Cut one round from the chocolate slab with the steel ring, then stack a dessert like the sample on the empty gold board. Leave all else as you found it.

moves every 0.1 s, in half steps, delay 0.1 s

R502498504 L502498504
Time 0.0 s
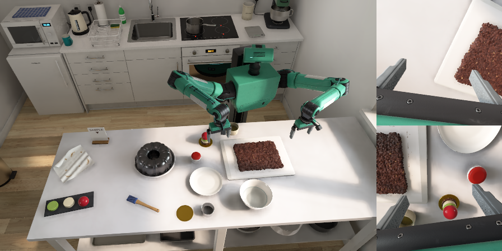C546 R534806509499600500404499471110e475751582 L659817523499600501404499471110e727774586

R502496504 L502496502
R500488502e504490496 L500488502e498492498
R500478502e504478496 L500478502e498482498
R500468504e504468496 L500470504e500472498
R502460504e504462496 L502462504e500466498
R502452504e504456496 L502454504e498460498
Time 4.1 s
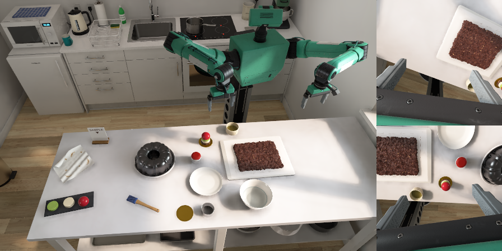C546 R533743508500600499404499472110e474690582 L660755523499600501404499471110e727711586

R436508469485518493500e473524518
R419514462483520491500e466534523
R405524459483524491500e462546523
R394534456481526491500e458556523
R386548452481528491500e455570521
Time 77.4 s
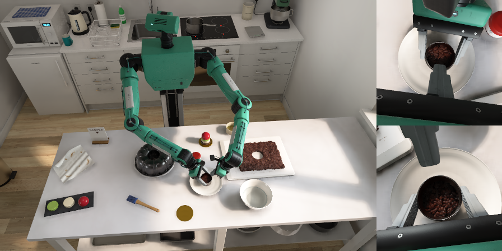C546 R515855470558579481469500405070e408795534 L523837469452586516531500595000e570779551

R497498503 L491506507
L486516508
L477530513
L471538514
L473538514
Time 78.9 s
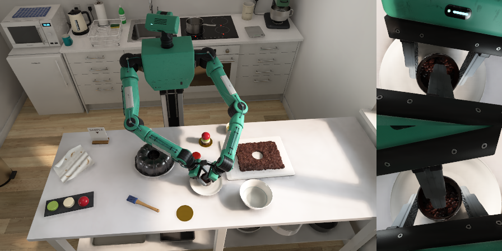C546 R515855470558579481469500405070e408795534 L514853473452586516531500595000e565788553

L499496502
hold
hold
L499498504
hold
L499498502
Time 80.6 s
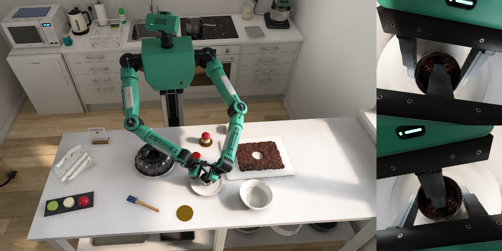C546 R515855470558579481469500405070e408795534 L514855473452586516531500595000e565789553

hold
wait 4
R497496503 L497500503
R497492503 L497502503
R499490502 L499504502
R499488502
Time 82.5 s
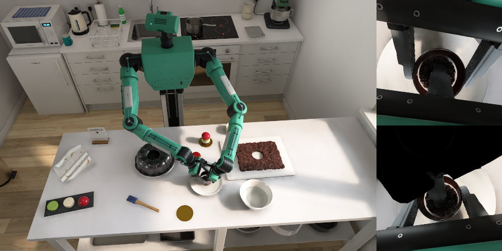C546 R515850470558579481469500405070e407793533 L514855473452586516531500595000e564789553

hold
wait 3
R499498502
R501500502
hold
hold
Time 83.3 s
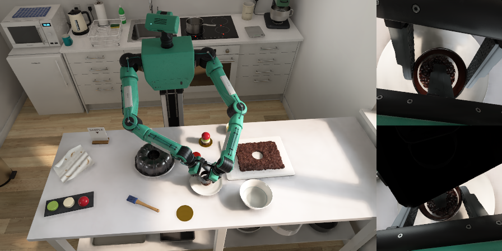C546 R515849470558579481469500405070e407793532 L514855473452586516531500595000e564789553

hold
L499498502
L501488502
L508474500
L516458498
L526440495
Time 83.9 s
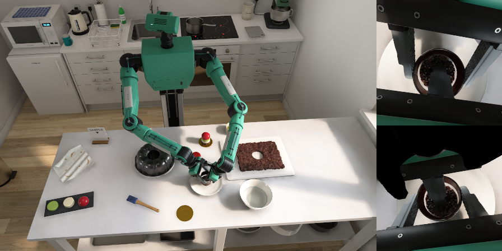C546 R515849470558579481469500405070e407793532 L516852472452586515531500595000e566787553

L536428494500500500540
L543426505500500500540
L544430523500500500540
L547438551500500500540e566478536
R499496502 L548446574500500500534e579482553
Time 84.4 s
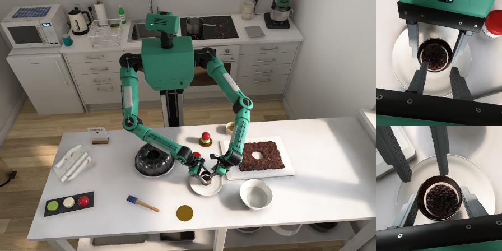C546 R515849470558579481469500405070e407793532 L525836473452587515531500595046e574781555

R498490494 L548450584e580484565
R499482482 L548452584
R501470465 L548452584
R499466452 L546452585
R499470459 L546452585
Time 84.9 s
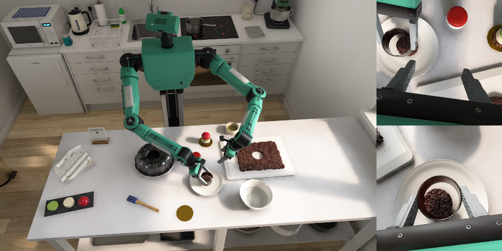C546 R516846466559579481469500405070e410791532 L538823493453587515530501595080e596776573

R501476473 L548452582
L545454579
R498494499 L538460570
L527470551e526474543
L515480531e515482525
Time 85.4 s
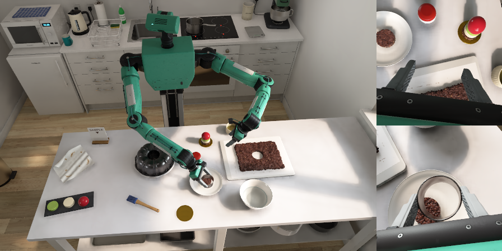C546 R516842459558579481469500405070e414787531 L551811514452587515531501595080e610770592

L506490515
hold
hold
hold
hold
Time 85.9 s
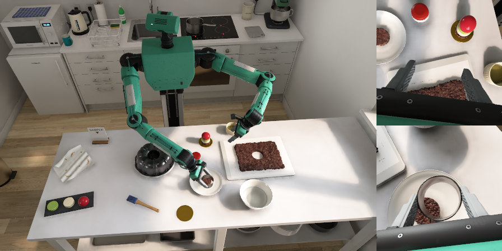C546 R516842459558579481469500405070e414787531 L553809518452586515531500595080e612768596

hold
R495496504
hold
R497496503
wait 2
R497496503
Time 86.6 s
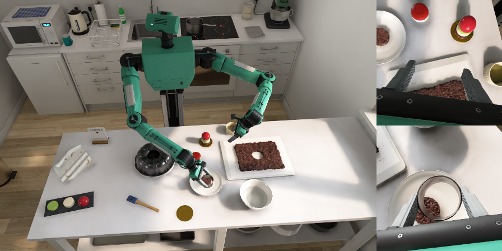C546 R516841459558579481469500405070e414787531 L553809518452586515531500595080e612768596

R494496502 B500500501
R491498498500502500500 B500499503
R489498499 B500499504
R485498498500502500500 B499498505
R482496496500502500500 B499498507
R480496495500504500500 B499497509
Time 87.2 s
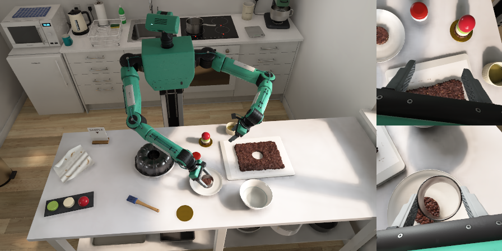C546 R516842459558579481469500405070e413787530 L554809519452586515530500596080e612768598

R478496493500504500500 B499497509
R475498492500504498500 B499497510
R473498492500504498500 B499497512
R471498490500506500500e486494495 B499496514
R469498489500506500500 B499495515
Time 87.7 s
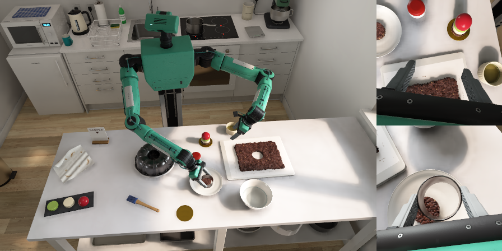C546 R516841459559579481469500405070e412788528 L557809523451586513526500597080e612768604

R467496489500506500500 B498495515
R463498487500508500500 B498495516
R463496487500508500500 B498495517
R461496485500506500500 B498494519
R459498483500506500500 B498494520
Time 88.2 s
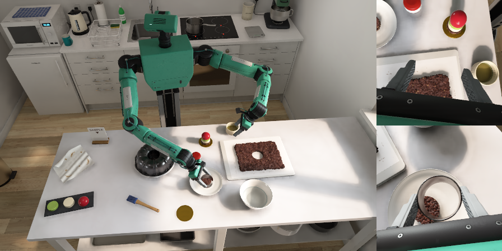C546 R515841459558579481468500405070e409788525 L562809530451586510520500598080e612768614

R455498483500508500500 B498494521
R455498482500510500500 B498494521
R453498481500510500500 B498493522
R452498483500508500500 B498493523
R448498481500510500500e465496495 B498493524
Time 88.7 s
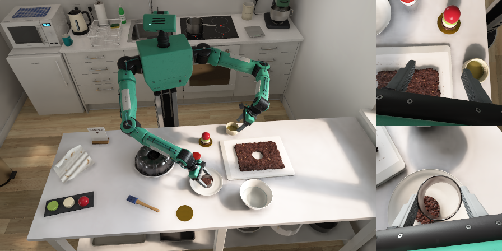C546 R515841459558579481469500405070e405788520 L567809541450586506511500599080e610768629

R451498481500510498500 B498493524
R451496479500510498500 B498492524
R447498480500510500500 B498492524
R446496477500510500500 B497492525
R446498478500510500500 B497492525
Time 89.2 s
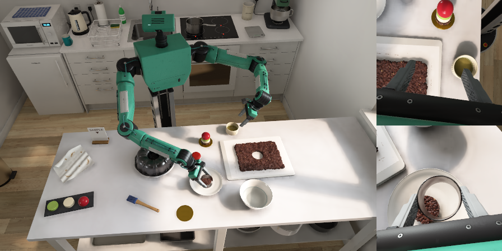C546 R515841459558579480468500405070e402788516 L572809550450586502503500600080e607768640

R448498479500510500500 B498492525
R447498480500510500500 B498493526
R447500479500510500500e462494496 B497493526
R446500478500510500500 B497492525
R446496479500510500500 B498492525
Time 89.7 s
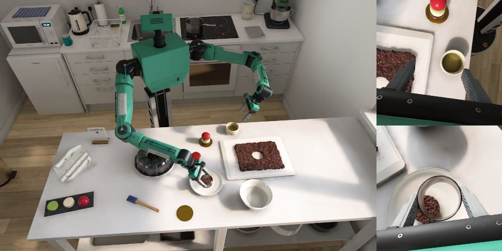C546 R515841459558579480468500405070e400788511 L576809562450586497494500600080e603768656

R446498478500510500500 B498492525
R449498477500510500500 B498492525
R449498478500510500500 B498493524
R451498479500508500500 B498493524
R453498481500508500500 B497493524
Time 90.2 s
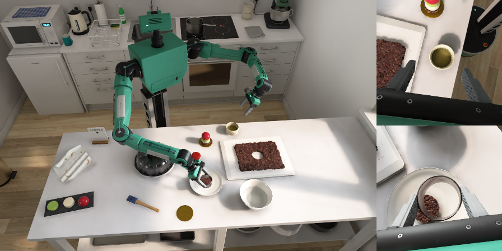C546 R514841458558579480468500405070e397788505 L579809574450586492485500599080e597768669

R453498482500510500500 B497493523
R451498481500510500500 B498493522
R453498480500508500500e470494497 B498493521
R458500481500508500500e472492497 B498494521
R459498482501508498500 B498494520
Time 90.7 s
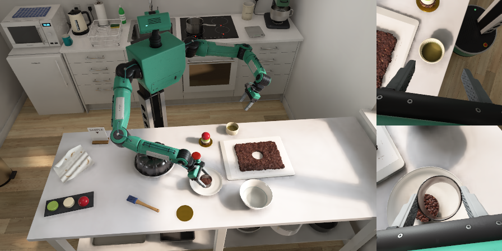C546 R514841459558579480468500405070e395787500 L580809585451586488477500597080e590768682

R461496484500508500500 B499494519
R463498484500508500500 B498494518
R464500486500506500500 B498495517
R466500488500506500500 B498495516
R469498487500506500500 B499496514
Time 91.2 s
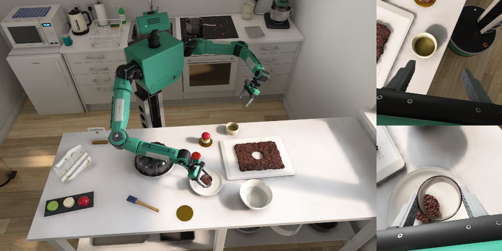C546 R514841459558579480468500405070e394786496 L581809594452586485470500595080e584767692

R473498488500504500500 B499496513
R475498488500504500500 B499496512
R478498491500504500500 B499497511
R477498493500504500500 B499497510
R481496494500504500500 B499497508
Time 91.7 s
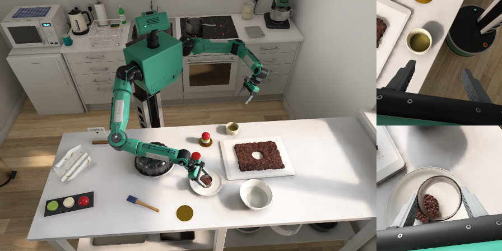C546 R514841458558579481468500405070e393786493 L581809600453587483466500594080e580767698

R484498496 B499498507
R487498495500502500500 B500499506
R490498498 B500499505
R494498499500502500500
R494500499
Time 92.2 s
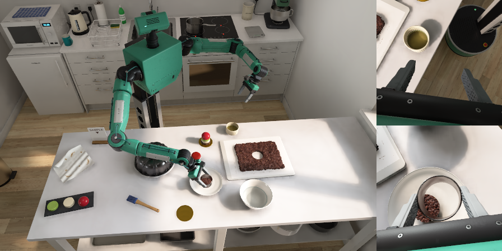C546 R515841459558579481469500405070e393786492 L581809603453586482464500593080e577767701

hold
hold
hold
R498498490500504500500
R498500475500508500500
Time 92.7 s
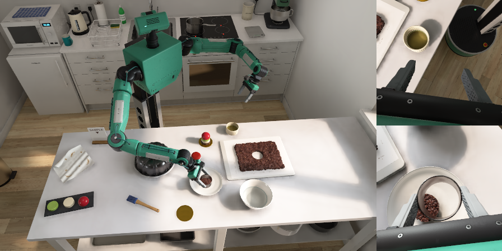C546 R514841458558579480468500405070e393786492 L581809603453586482464500593080e577767701

R499502454500516500500
R498504431500524500500
R498506416498532499500
R497506407498534499500
R497506407498536499500
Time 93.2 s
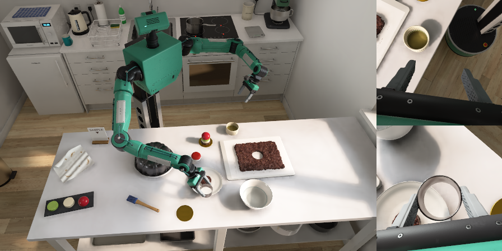C546 R514843439552579468447500415070e400787492 L581809603453587482464500593080e577767701

R496506415498534499500
R496510439498526499500
R496514459500518500500
R497524472500510500500
R499532482
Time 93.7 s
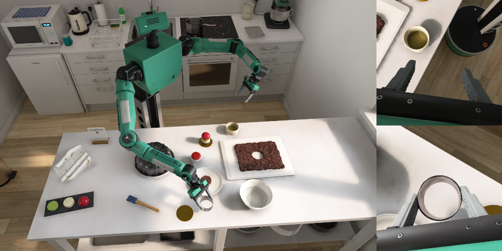C546 R513848424544579458431500428070e410788494 L581809603453587482464500593080e577767701

R498534490
R497526497
R496514500
hold
hold
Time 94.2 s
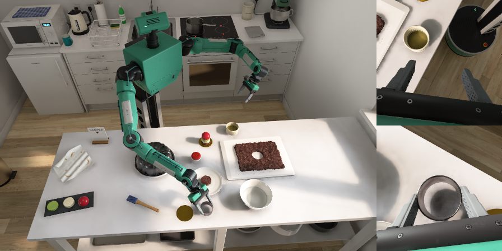C546 R513854422544579457431500428070e413790496 L581809603453586482464500593080e577767701

hold
hold
hold
R499498502
R501498503
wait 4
R497502503e509496500
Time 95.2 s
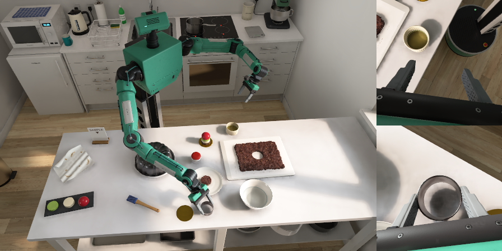C546 R514854422544579457431500428070e413790496 L581809603453586482464500593080e577767701

R497504501
R497504501
R498504504
R498506504
R499506502
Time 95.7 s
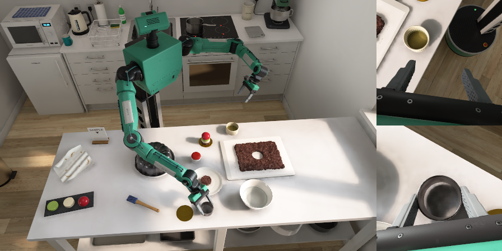C546 R514855422544579457431500428070e413790496 L581809603453586482464500593080e577767701

R497504501
R497498501
hold
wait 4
R496498500500500500522
R495496502
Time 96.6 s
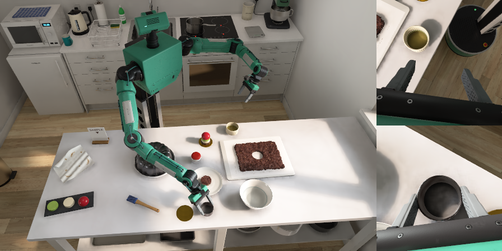C546 R514856422544579457431500428070e414790496 L581809603453586482464500593080e577767701

R493486506
R491472511
R485450520
R478436530
R481442557505500504500
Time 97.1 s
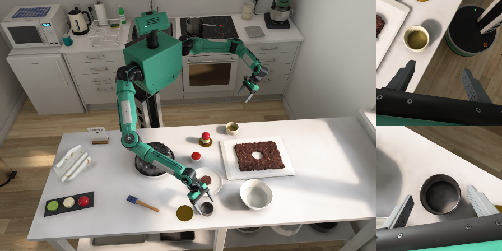C546 R512851424544579457431500428092e409788494 L581809603453586482464500593080e577767701

R489462585510500511500
R499486602513500515500
R505502607515500515500e509498500
R508510611517500516500e519500502
R508508611517500516500
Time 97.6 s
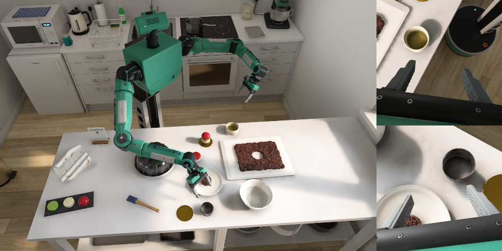C546 R511843445537586464430500428092e402786492 L581809603453586482464500593080e577768701

R506508605515498515500
R504508591513498515500
R503506567509500510500
R501504542506500507500
R497500521
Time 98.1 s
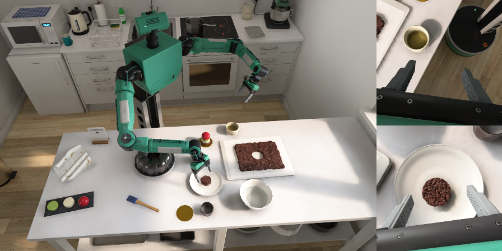C546 R513845469526593474430500428092e406788494 L581809603453586482464500593080e577767701

hold
hold
hold
R501506498500500500497
R505518493500500500496
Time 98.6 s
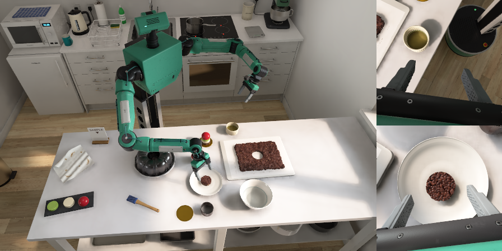C546 R513845472524594476431499428092e407788494 L581809603453586482464500593080e577767701

R507532488500500500497
R509540484
R508542486501500498497
R503538493
R499530497e511508505
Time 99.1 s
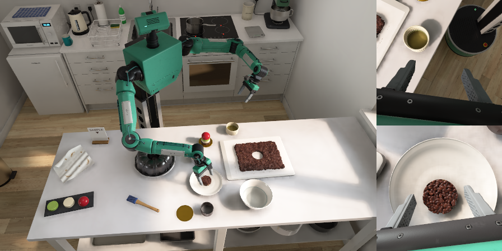C546 R515855469525594476430500428083e410791496 L581809603453586482464500593080e577767701

R497520501
R497508501
R497502501
hold
R497498501500500500497
R497498501500500500496
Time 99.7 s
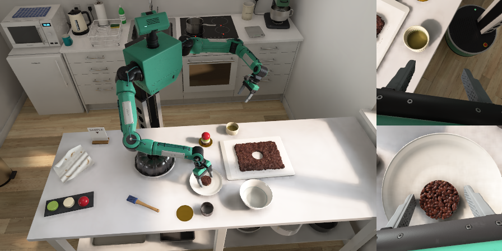C546 R515859468525594476430500428083e411793496 L581809603453586482464500593080e577768701

hold
R498498499500500500497
hold
R497498501500500500497
hold
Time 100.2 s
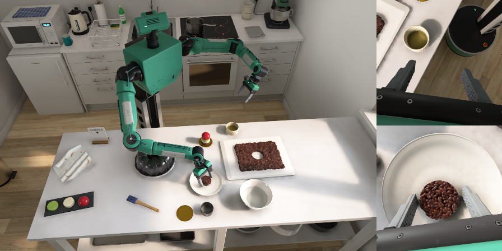C546 R515859468525594476431500428076e411793496 L581809603453586482464500593080e577768701

R497498501500500500497
hold
R497498501500500500497
hold
R497498501500500500497
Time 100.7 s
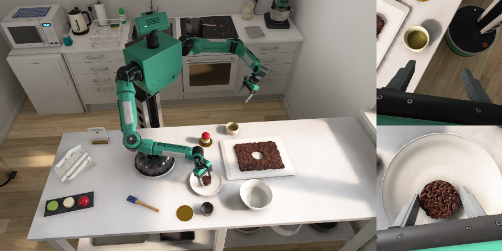C546 R515859468524594476430500428067e411793496 L581809603453586482464500593080e577768701

hold
R498498499498500499497
hold
hold
hold
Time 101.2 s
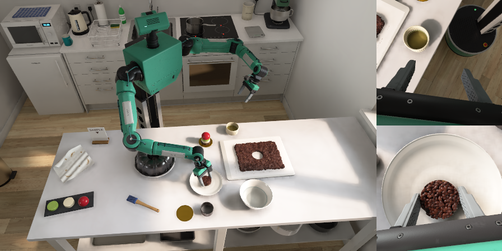C546 R515859468525594476430499428064e411793496 L581809603453586482464500593080e577768701

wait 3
R497500501
hold
hold
R496488500
R496472500
R495446496
R488432488500502500500
R470438465500508500500
R450460441500514500500
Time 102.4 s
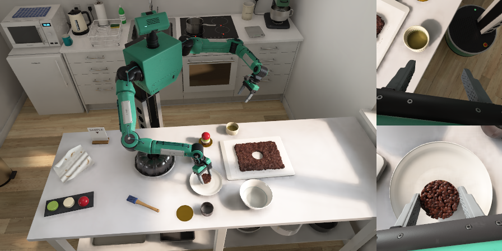C546 R514850467524594475430499428064e409789494 L581809603453586482464500593080e577768701

R435484423502518501500e465482489
R432498416501520498500e467484490
R432502416501520498500
R433502418500518500500
R433502418500518500500
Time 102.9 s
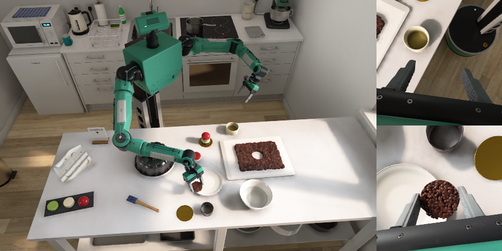C546 R499845448521594473420500440064e399785492 L581809603453586482464500593080e577768701

R432502420500518500500
R437502424500518500500
R446500435497516501500e495490496
R459500454497510501500
R473498471500506500500
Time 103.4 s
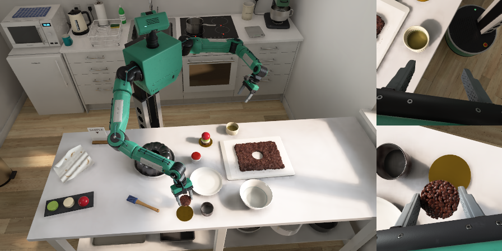C546 R483846428516594470411500454064e394783491 L581809603453587482464500593080e577768701

R488498488
hold
hold
R499498502
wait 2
R501498503
hold
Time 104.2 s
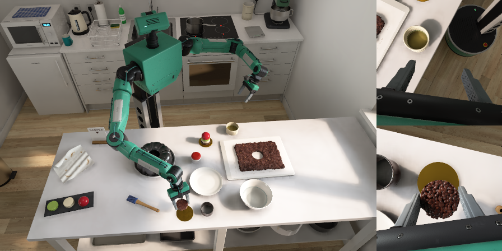C546 R479846424515594469410500456064e393782490 L581809603453587482464500593080e577768701

hold
hold
R501504498
R503512493
R509524484
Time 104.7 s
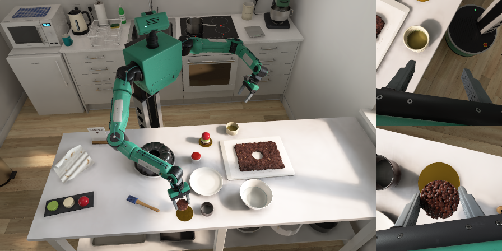C546 R480847423515594469410500456064e394782491 L581809603453587482464500593080e577768701

R511532479
R510536483
R505532489
R502524496
R500516500
